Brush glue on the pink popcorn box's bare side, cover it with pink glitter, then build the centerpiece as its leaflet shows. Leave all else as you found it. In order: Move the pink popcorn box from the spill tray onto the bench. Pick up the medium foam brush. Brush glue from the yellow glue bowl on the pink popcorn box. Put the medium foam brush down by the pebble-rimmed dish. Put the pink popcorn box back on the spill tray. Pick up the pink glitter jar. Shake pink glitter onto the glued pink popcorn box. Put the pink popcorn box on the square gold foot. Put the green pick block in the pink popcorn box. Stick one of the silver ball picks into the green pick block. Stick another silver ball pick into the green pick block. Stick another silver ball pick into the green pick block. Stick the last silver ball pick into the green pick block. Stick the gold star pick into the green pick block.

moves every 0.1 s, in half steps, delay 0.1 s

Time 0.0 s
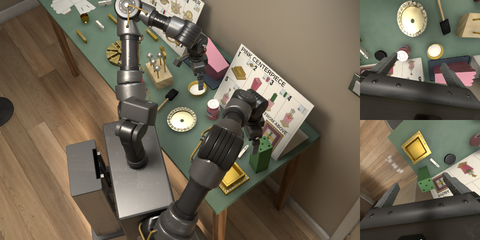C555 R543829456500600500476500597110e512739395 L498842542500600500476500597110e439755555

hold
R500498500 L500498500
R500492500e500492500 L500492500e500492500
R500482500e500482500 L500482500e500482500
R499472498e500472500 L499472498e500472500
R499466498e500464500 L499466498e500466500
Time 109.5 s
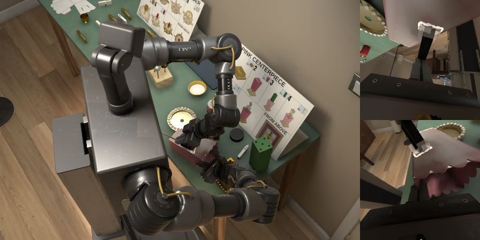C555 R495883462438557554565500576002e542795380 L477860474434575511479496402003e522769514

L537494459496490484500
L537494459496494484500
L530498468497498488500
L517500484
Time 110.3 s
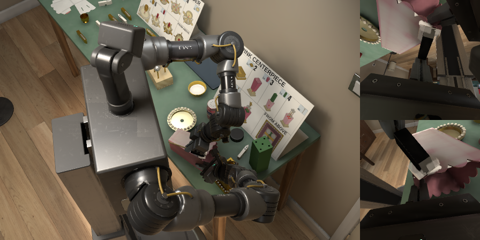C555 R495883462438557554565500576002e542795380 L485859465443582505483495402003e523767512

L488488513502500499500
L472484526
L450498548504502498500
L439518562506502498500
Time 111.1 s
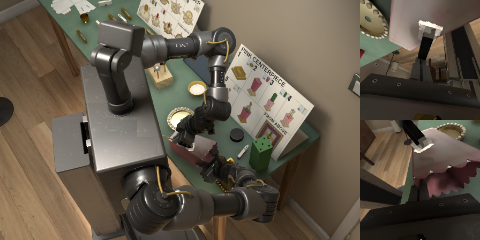C555 R495883462438557554565500576002e542795380 L472863479444583510481499402003e517772521

hold
hold
hold
L504500498
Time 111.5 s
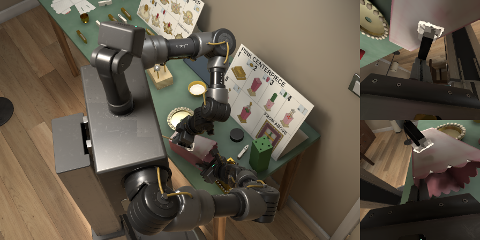C555 R495883462438557554565500576002e542795380 L472863478445583510481499402003e517772521

L509500496501498502500
L514498492
L518498486
L523498482498500496500
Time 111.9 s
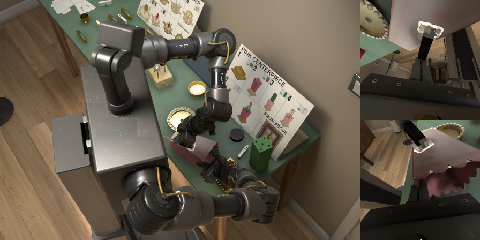C555 R496883462438557554566500575002e542795380 L474863478444582510482500402003e518772521

L526498479
L528496478
L529494475498500496500
L529494475498500496500
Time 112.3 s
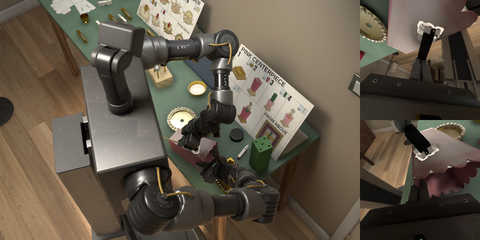C555 R495883462438556554565500576002e542795380 L480862473446584509482499402003e520770517

L526496479498500496500
L524496479
L526496479499500498500
L523498482499500498500
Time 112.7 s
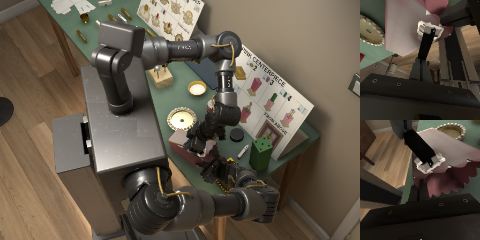C555 R495883462438557554565500576002e542795380 L485861468447584508482499402003e522769513

hold
hold
hold
L484488515502504504500
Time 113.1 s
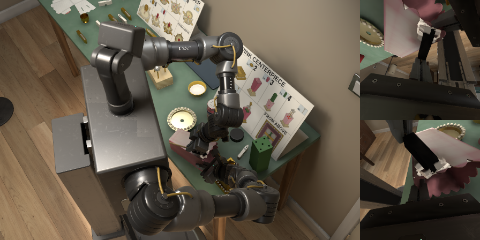C555 R496883462438556554565500576002e542795380 L487861467448585508483499402003e523768512

L468478532504506509500
L446484559507512517500
L432502573507516523500
L441518563506514521500
